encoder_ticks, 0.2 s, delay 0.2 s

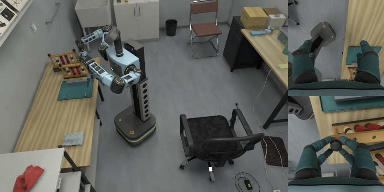R joints 75 139 -81 130 -82 82 -149, 186 -514 968, 0 0 -100, 76 -65 0, 17, tips 18 -17 131, 19 17 131, -19 17 131, -19 -17 131. L joints 114 27 -82 109 -63 100 50, 349 36 1126, 0 0 -100, 81 -59 0, 112, tips 19 66 131, 19 -66 131, -19 -66 131, -19 66 131. Torso joints 685. Base. Camera 784 1250 2262, -41 -54 -74, -76 65 -5
2898,3629,1128,3522,1117,2976,357,17,18,-17,131,19,17,131,-19,17,131,-19,-17,131,3349,2351,1112,3290,1331,3180,2620,112,19,66,131,19,-66,131,-19,-66,131,-19,66,131,685,0,0,2048

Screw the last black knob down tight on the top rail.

2901,3625,1127,3520,1117,2980,239,17,19,-17,130,19,16,131,-19,16,131,-19,-17,131,3348,2351,1112,3290,1331,3180,2620,112,19,66,131,19,-66,131,-19,-66,131,-19,66,131,686,0,0,2048
